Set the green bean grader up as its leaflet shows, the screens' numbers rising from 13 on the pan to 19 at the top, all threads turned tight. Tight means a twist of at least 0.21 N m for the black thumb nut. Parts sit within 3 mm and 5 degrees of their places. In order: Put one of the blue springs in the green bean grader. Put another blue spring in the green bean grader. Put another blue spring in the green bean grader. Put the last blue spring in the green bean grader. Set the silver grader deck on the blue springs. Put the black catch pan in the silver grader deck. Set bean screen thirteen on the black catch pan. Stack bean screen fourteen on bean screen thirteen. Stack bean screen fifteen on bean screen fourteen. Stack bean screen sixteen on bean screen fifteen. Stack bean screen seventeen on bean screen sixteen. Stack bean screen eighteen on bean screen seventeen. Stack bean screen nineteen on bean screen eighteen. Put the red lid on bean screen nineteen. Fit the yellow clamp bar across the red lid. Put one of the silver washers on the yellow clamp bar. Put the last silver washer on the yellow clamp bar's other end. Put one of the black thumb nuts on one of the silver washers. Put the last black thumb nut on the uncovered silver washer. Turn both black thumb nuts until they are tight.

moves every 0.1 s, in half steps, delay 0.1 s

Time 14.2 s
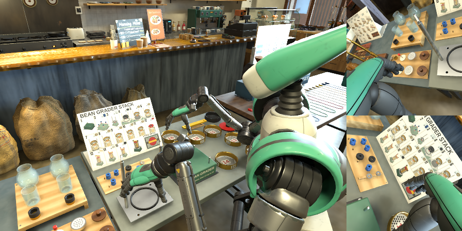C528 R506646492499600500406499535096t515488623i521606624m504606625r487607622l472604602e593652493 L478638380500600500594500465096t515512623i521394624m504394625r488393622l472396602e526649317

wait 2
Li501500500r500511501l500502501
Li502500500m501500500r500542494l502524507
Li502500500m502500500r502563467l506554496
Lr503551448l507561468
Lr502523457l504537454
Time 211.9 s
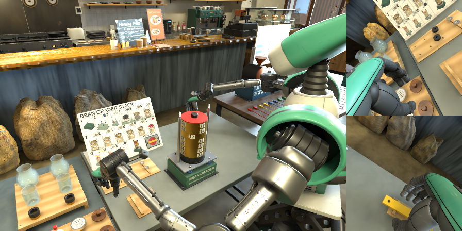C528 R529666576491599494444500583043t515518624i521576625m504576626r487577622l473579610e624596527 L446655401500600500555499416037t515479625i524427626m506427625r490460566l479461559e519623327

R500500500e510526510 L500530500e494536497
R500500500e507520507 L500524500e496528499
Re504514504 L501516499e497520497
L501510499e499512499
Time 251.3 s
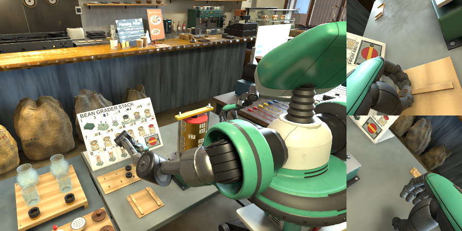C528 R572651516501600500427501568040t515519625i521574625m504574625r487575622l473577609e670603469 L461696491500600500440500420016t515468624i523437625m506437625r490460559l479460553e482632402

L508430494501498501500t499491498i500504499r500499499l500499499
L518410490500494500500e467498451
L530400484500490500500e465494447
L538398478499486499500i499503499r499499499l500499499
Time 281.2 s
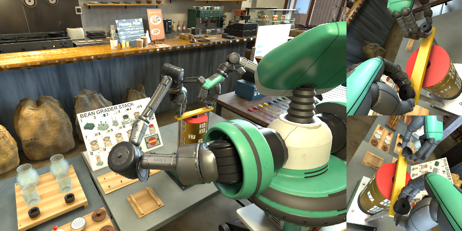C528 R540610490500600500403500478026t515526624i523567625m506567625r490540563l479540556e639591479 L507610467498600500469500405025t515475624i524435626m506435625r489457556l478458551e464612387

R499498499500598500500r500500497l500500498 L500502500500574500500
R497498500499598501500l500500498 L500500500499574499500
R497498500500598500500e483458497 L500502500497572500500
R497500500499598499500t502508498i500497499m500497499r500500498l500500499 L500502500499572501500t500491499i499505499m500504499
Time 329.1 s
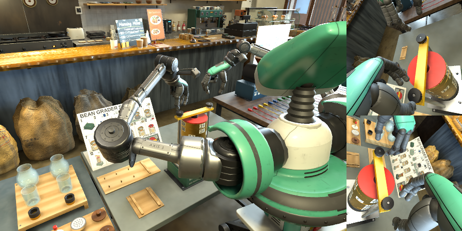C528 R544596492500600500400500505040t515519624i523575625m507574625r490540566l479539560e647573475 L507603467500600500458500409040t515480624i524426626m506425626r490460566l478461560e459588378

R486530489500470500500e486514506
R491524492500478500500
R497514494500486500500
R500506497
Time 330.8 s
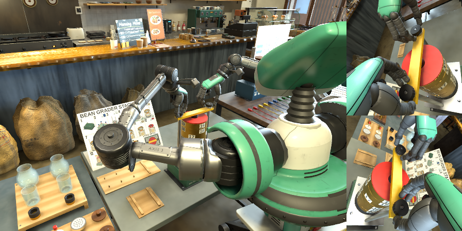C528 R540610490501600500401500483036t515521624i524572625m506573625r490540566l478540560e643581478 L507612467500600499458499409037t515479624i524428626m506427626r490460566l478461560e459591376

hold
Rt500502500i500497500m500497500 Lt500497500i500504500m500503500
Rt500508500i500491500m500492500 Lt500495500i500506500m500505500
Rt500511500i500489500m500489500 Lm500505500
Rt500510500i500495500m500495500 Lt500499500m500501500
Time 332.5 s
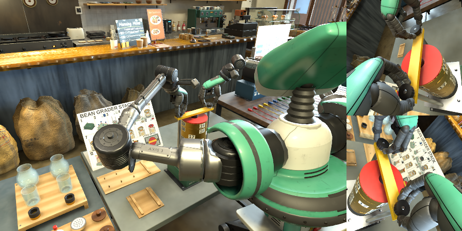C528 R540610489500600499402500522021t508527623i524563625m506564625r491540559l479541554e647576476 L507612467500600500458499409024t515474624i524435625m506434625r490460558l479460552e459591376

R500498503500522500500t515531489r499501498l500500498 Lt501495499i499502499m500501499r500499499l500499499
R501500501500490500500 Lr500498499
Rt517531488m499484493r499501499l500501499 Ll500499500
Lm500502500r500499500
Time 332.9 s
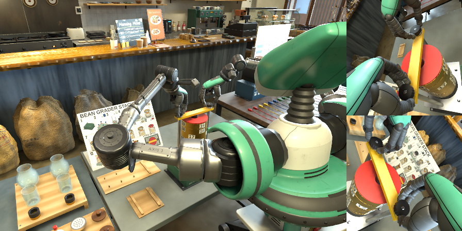C528 R540610489500600499403500526022t508527624i524563625m506564625r490541557l479540552e647574475 L507612467500600500458499409026t515475624i523435625m506433624r490458557l478459551e459591376

hold
Rt516532487i497484494r500502499l500501499
Rt509517496i499492498m499492497r500501500 Lt500497500i500501500m500501500
Rt499500500i500499500m500499500r500499500l500499500 Lt500501500i500501500m500500499
Rt500499500i500501500m500501500l500499501 Li500499500m500499500
Rt501499500i499502500m500501500r500499500 L500500500t500501500i500498500m500498500
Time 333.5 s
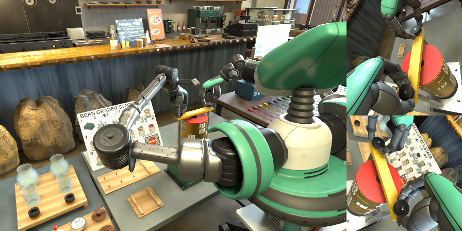C528 R540610489500600499403500525023t509526624i524564626m507565625r490542556l478542551e647575476 L507612467500600500457499409027t515476624i524435625m506434625r490458557l478459552e459591376

Rt502498500i499502500m500502500 Lt500502500i500497500m500497500
Rt501498500i500503500m500502500 Lt500503500i500497500m500496500
Rt503493500i500509499m500509499r500499502l501500502 Lt500505500i500493500m500494500r500501502l500501502
Rt504493500r500499506l501498503 Lr500501504l500500503
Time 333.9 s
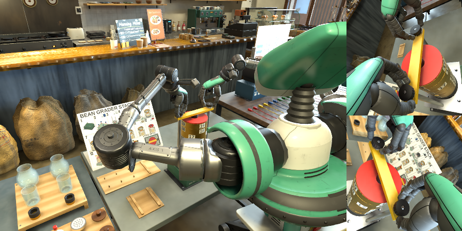C528 R540610490500600499403500525028t509524624i524567626m507567626r490541556l478541552e647575476 L507612467500600499458499409032t515478624i524432625m506431625r490458557l478459552e459591376

Rt505496500i500506500m500506500r500500505l501499505 Li500495500m500496500l500501504
Rr500500503 Lm500498501r500503504l500500503
R500488500r500500502l500500502 L500488500r500501505
R500472500r500500502l500500502 L500470500l500500502
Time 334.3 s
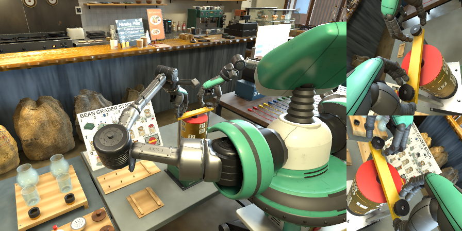C528 R540610490500600499403500526042t514518624i524575625m507575625r490540562l478540556e647575476 L507612467500600499458499409042t515482624i524425625m506425625r490459561l478459556e459591376

R504452501r500500502 L497448497r500499503l501501503
R510438504r500500502 L493432493
R523428514r500500502l501500501e506476491 L481424485
R538424524r500500502e517476488 L466428475l500501501
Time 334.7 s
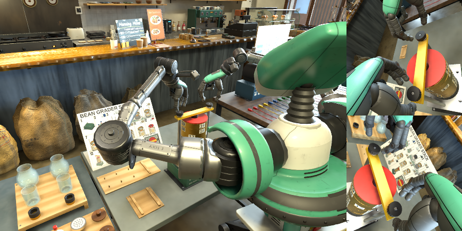C528 R541602490500600499403500526042t514518624i524575625m507575625r490540564l478539558e647572475 L506602466500600500458499409042t515482624i524425625m506425626r490460566l479460559e459589378

R543434528l500500501e520480488 L460440472
R531452519 L467456476
R519470513 L480472486
R509484506 L489484494
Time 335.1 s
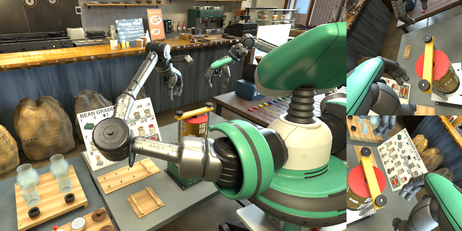C528 R548589495500600499403500526042t514518624i524575625m507575625r490540566l478539559e650568473 L499590462500600500458499409042t515482624i524425625m506425626r490460566l478461560e459586375

L494494497
hold
hold
R500500500
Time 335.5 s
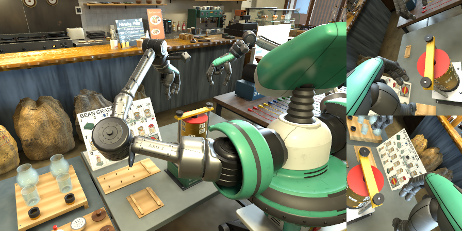C528 R550587495500600499403500526042t514518624i524575625m507575625r490540566l478539559e650568473 L497588461500600499458499409042t515482624i524425625m506425626r490460566l478461560e459585375

hold
hold
hold
hold
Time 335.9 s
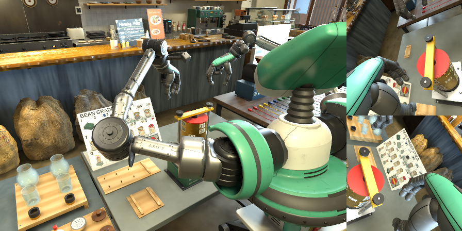C528 R550587496500600499403500526042t514518624i524575625m507575625r490540566l478539559e650568473 L497588461499600499458499409042t515482624i524425625m506425626r490460566l478461560e459585375

hold
hold
hold
hold
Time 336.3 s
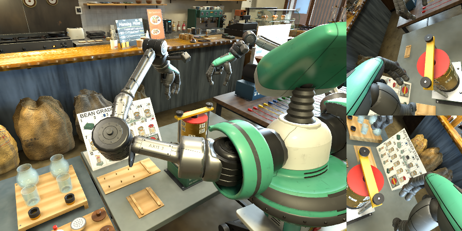C528 R550587496500600499403500526042t514518624i524575625m507575625r490540566l478539559e650568473 L497588461499600499458499409042t515482624i524425625m506425626r490460566l478461560e459585375

done
